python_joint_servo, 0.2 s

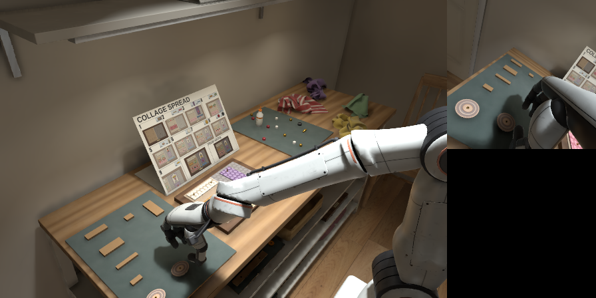R joints -25 -1 128 -41 25 50, 544 206 52, 0 7 -100, 100 0 0, 25, tips 23 34 155, 23 98 157, 9 62 105, -14 58 93, -30 56 85. Torso joints 379. Base. Camera 76 600 790, 54 -64 -54, -75 -66 3
arm.servo_j([-0.444, -0.016, 2.226, -0.724, 0.428, 0.875])
arm.gripper.move(0.025)
arm.move_thumb(0.023, 0.034, 0.155)
arm.move_index(0.023, 0.098, 0.157)
arm.move_middle(0.009, 0.062, 0.105)
arm.move_ring(-0.014, 0.058, 0.093)
arm.move_little(-0.030, 0.056, 0.085)
torso.move(0.379)
base.move(0.000, 0.000, 0.000)

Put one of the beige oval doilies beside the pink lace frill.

arm.servo_j([-0.493, 0.005, 2.226, -0.776, 0.434, 0.969])
arm.gripper.move(0.024)
arm.move_thumb(0.023, 0.035, 0.155)
